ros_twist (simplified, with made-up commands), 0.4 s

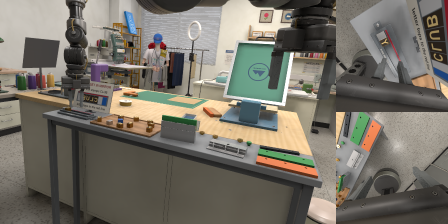R 586 -240 247, 0 0 -100, 0 -100 0, 110. L 167 484 52, 0 0 -100, 100 8 0, 31. Base. Camera 152 -589 295, 38 89 -24, 93 -37 8

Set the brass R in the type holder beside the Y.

right_twist: {linear: {x: 0.000, y: 0.000, z: 0.000}, angular: {x: 0.00, y: 0.00, z: 0.00}}
right_gripper: {position: 0.110}
left_twist: {linear: {x: 0.079, y: -0.102, z: 0.000}, angular: {x: 0.01, y: 0.00, z: -1.65}}
left_gripper: {position: 0.031}
cmd_vel: {linear: {x: 0.000, y: 0.000}, angular: {z: 0.000}}
